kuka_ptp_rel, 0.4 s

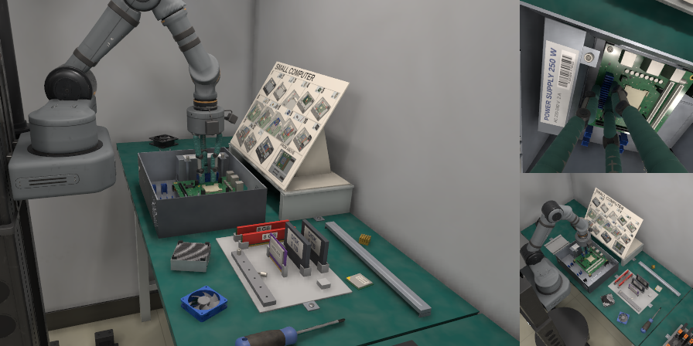R joints -82 92 31 119 -7 33 100, 410 104 44, 3 1 -100, 86 -50 2, 21. Torso joints 717. Base. Camera 104 -1002 491, 37 86 -35, 93 -37 5

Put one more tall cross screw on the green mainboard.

PTP_REL {A1 0.21, A2 -0.10, A3 -4.35, A4 0.83, A5 -0.76, A6 3.25, A7 -1.54}
GRIP(0.0)
